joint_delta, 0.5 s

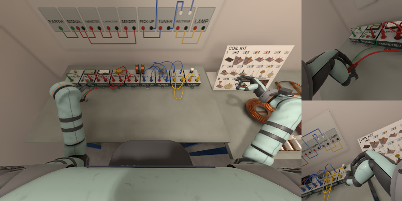R joints 5 23 44 108 105 -90 56, 429 -411 196, 40 85 -34, 91 -42 0, 11, tips 15 23 91, 14 56 91, 5 36 62. L joints 8 12 11 131 40 -139 109, 388 368 99, 16 -12 -98, -41 -91 4, 0, tips 14 -30 89, 16 -47 91, 5 -37 53. Torso joints 286. Base. Head 0 55. Camera 104 -1 577, 50 0 -86, 0 -100 0

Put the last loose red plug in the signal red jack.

R500500500500500500500501t500500500i500500501m500500499 L549530638518636618440500t503481488i504518488m500500500 B500500500 E500499
